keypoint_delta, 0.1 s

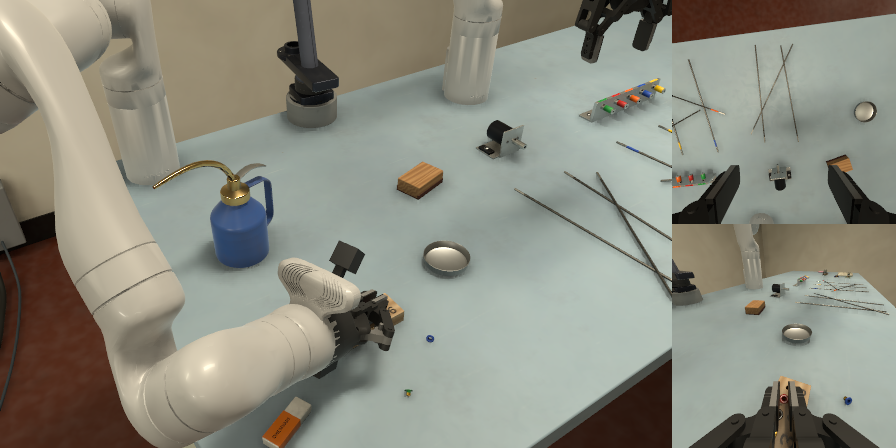R 40 538 520, 50 44 74, 83 0 -56, 9. L 372 310 771, 0 100 0, -90 0 -44, 85. Camera 577, 0 62 78, 100 0 0

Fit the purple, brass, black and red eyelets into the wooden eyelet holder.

R501500500487500508512500491
